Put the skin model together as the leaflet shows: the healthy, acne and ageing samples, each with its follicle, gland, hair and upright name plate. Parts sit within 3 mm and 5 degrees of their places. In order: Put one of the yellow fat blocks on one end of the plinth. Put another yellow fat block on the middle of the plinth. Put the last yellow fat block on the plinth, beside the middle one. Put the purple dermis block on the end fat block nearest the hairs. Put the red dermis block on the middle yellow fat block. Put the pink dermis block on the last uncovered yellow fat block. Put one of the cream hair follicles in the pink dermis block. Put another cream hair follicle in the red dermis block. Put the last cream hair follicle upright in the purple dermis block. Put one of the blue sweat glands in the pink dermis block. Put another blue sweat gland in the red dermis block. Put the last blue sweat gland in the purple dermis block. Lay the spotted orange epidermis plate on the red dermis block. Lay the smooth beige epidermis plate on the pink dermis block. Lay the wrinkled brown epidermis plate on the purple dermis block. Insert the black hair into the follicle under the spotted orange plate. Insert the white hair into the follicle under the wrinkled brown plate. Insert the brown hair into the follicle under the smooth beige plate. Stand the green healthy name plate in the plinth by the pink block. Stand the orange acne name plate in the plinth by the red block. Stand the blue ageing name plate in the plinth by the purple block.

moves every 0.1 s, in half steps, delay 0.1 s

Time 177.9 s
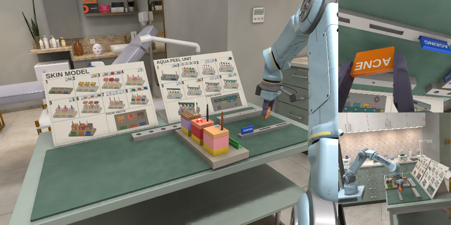C519 R576580450490599508447501415049e577493371

R387508447500416502500
R387510445500414502500
R398508451500420500500
R408512458498430500500
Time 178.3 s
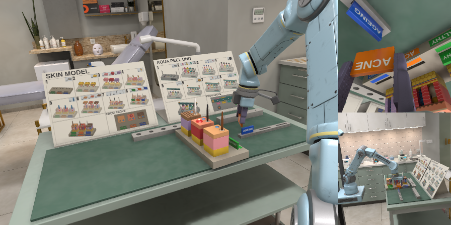C519 R552581438487599500508501400049e573489369

R436520469498452502500
R461524480500472502500
R484516491500488500500
R494504498
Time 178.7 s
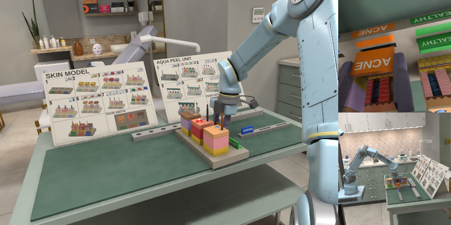C519 R540585433488599496539501408049e570490371

hold
hold
hold
R500502500500502502500
R502506500
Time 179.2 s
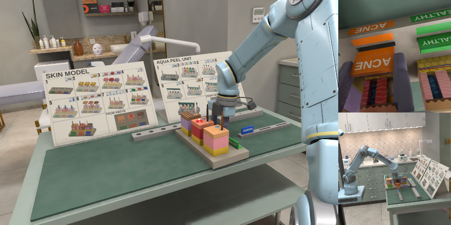C519 R539585433488599496539501408049e570490371

R502510500500500502500
R500510500
R500508500
R500508500
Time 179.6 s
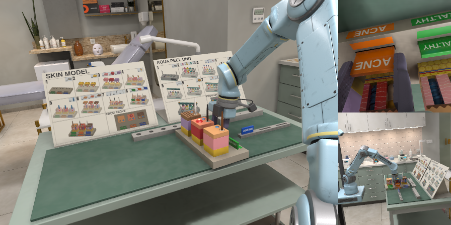C519 R539587433487599496539501408049e571491372

R500510502
R500510500
R500508500
R500508500
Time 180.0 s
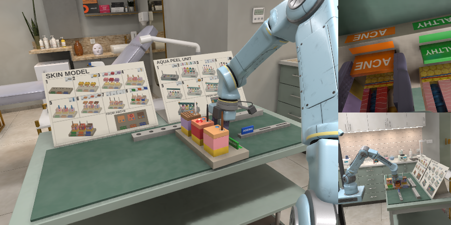C519 R539589433487599496539501408049e571492373

hold
R500502500
hold
hold
R500502500500500500510
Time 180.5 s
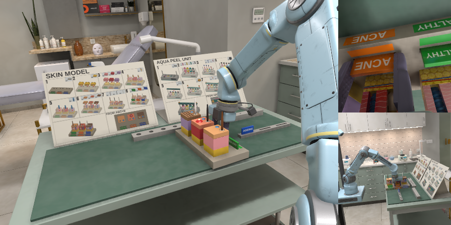C519 R539590433487599496539501408049e571492373

R500502500500500500507
hold
hold
R500498500
R502496498
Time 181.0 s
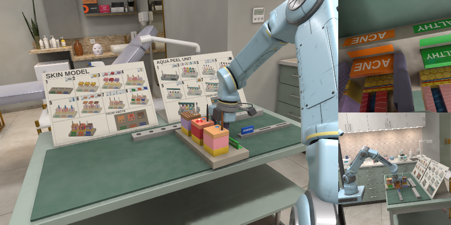C519 R539590433487599496539501408056e571492373

R502486496
R500468498
R502458502498512500500
R508458506498532500500
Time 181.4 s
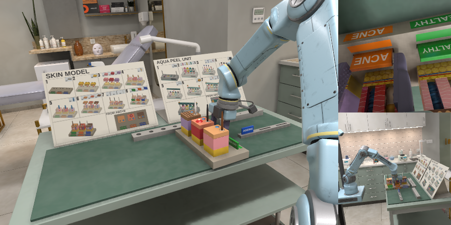C519 R540585432487599496538501408056e571490370

R517470511500552500500
R525486519500568498500
R533498524500576498505
R535504526500580500500
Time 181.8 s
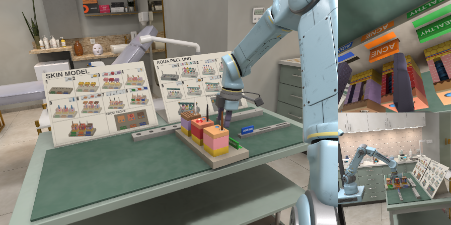C519 R544580435486599501496500400056e568487367

R535504526500580500500
R535506526498580498500
R535510524498582498500
R535512524500582498500
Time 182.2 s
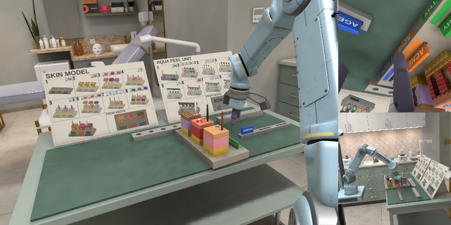C519 R552581441490599508440500420061e565487369

R533514522500576498500
R527518519500564500500
R519516511500542500500
R508508506500520500500
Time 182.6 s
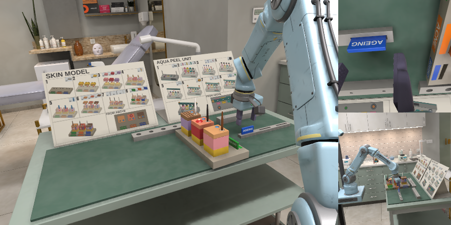C519 R558585445495599512408500461061e561489371

hold
hold
R500518498500500498500
R500534498
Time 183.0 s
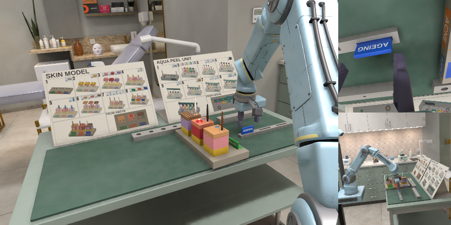C519 R559586446496599512406500465061e560489372

R502536502500498498500
R504526502
R502514500
hold
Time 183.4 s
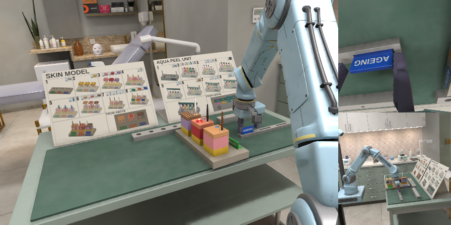C519 R559592446497599512406501465061e561492375

hold
R502500500500500500480
hold
hold
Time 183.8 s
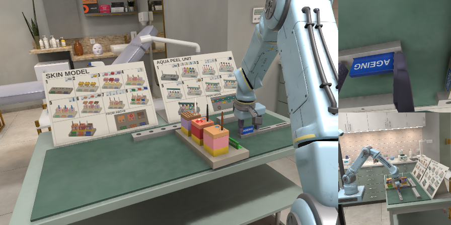C519 R560593446497599512406501465061e561492375

hold
hold
hold
hold
hold
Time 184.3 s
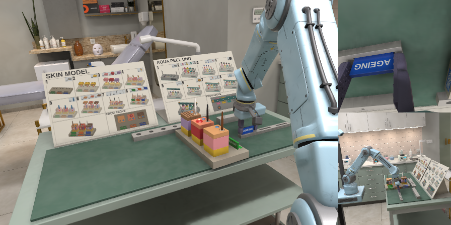C519 R560593446497599512406501465049e561492375

hold
hold
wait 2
R500480500
R496462500500496500500
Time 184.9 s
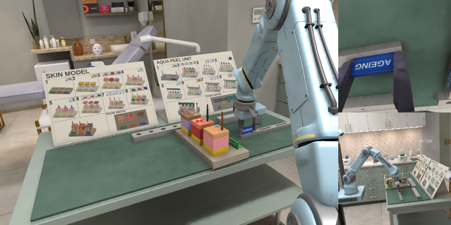C519 R560592446497599511406501465049e561491374

R486458503500470500500
R474466505500442500500
R462476508500428500500
R454486508500424500500
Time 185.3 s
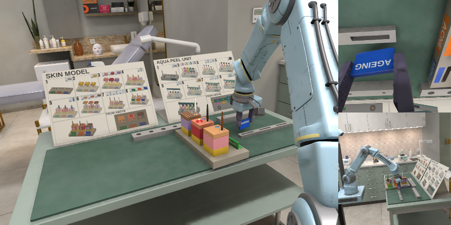C519 R556584446494599510421501439049e563490372

R450494510498424500500
R450496510498424502500
R450498510500422502500
R450500508500422500500
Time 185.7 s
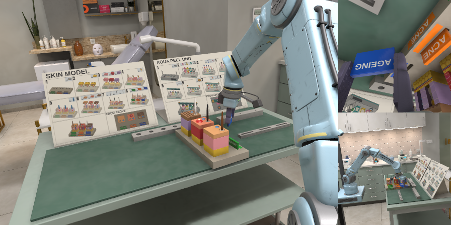C519 R545582449489599504467500406049e564494376

R450504508500422500500
R452508510500426500500
R462512508500436500500
R470516505500452500500
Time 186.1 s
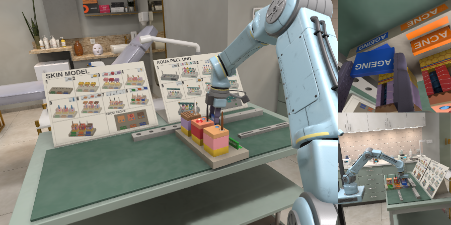C519 R535584451489599498523500403049e563499382

R486512503500474500500
hold
R500500500
hold
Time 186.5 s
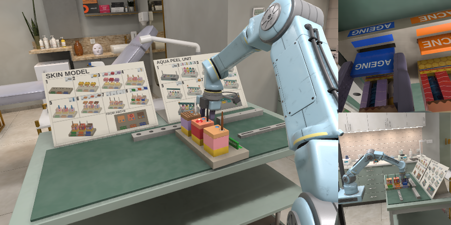C519 R532586451490599496539500408049e562501383

hold
R500502500502500502500
R500506500502498502500
R500508500
R500508502
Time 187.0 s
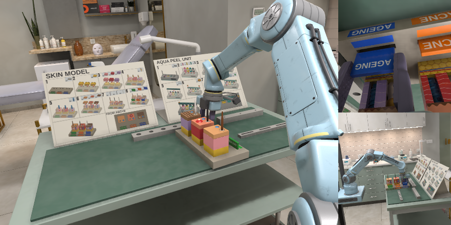C519 R532587451489599497540501408049e563501383

R500510500
R502510500
R500510500
R500508500e508506504
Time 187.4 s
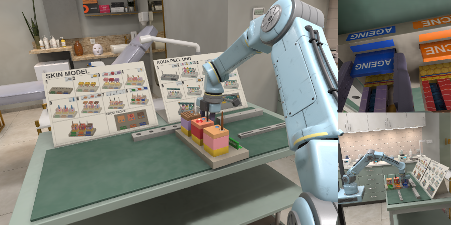C519 R532589451489599497540501408049e563502384

R500508500
R502508500
hold
hold
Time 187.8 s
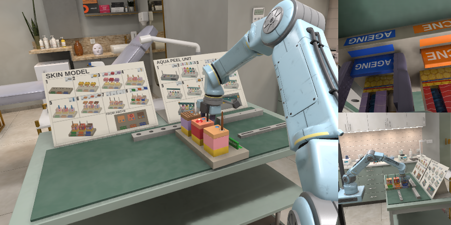C519 R532590451489599497540501408049e564503384

hold
R500500500500500500510
R500500500500500500507
hold
hold
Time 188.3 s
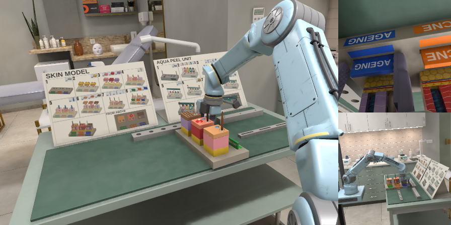C519 R532590451489599497540501408056e564503384

hold
R500498498
R502486496
R502470498
R500448496
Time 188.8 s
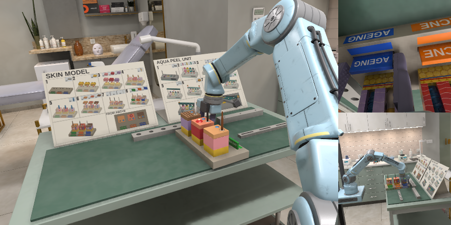C519 R532587451489599497540502408056e564501383

R499430488
R503412480
R505404474
R503404474500500500516
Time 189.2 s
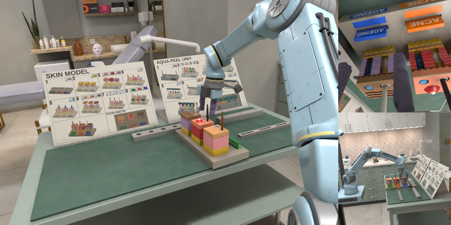C519 R533569447489599497540502408056e563492375

R503416474
R503432480
R503450486
R502470492
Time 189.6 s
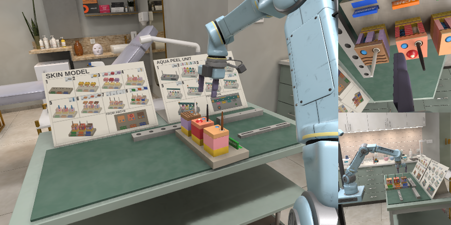C519 R533554442489599497540502408072e563485368

R500488496
hold
hold
hold
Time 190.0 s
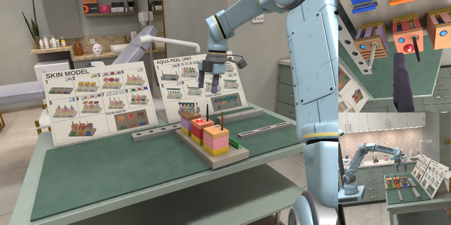C519 R533552442489599497540502408072e562485367

hold
hold
hold
hold
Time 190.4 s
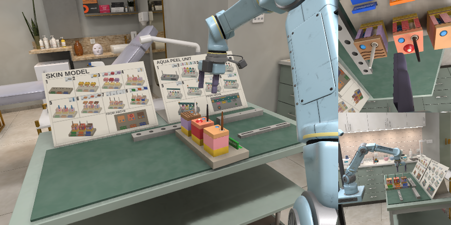C519 R533552442489599497540502408072e562485367

hold
hold
hold
hold
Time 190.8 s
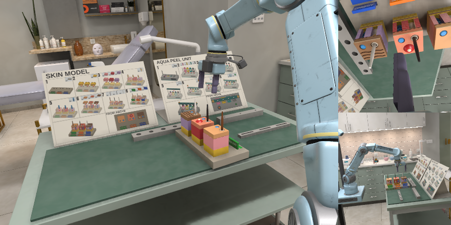C519 R533552442489599497540502408072e562485367

done
